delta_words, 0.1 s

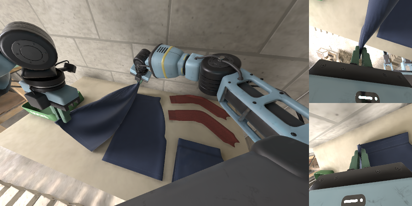R -96 378 566, -22 86 46, 88 37 -28, 7. L -290 267 198, -25 96 -10, 94 21 -27, 9. Base. Head -17 46. Camera 521, 0 72 70, 100 0 0

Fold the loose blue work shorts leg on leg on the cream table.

R left 11 down 1 away 1 ccw 1 L left 8 near 1 tipaway 0 close 3 B497496495
